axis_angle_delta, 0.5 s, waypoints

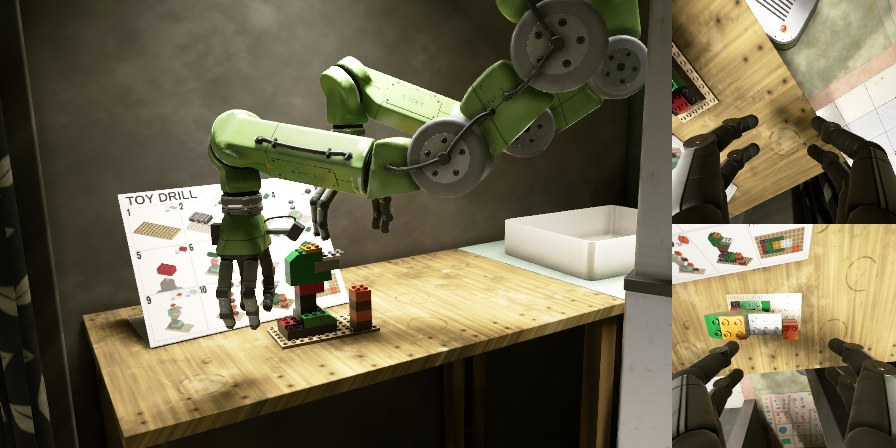R 418 41 201, 0 1 -100, -48 -88 0, 99, tips 18 -58 147, 18 58 147, -18 58 147, -18 -58 147. L 421 299 121, 0 0 -100, -50 87 0, 57, tips 18 37 147, 18 -37 147, -18 -37 146, -18 36 146. Base. Camera -233 901 427, 61 -77 -20, -79 -62 -4

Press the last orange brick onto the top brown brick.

right position: 15.0 -3.7 5.4; rotation: 0.46 0.89 0.01 8.6; gripper: 9.9; thumb: 0.0 0.0 0.0; index: 0.0 0.0 0.0; middle: 0.0 0.0 0.0; ring: 0.0 0.0 0.0
left position: 0.1 0.0 0.0; gripper: 5.8; thumb: 0.0 0.0 0.0; index: 0.0 0.0 0.0; middle: 0.0 0.0 0.0; ring: 0.0 0.0 0.0
base: 0.0 0.0 0.0
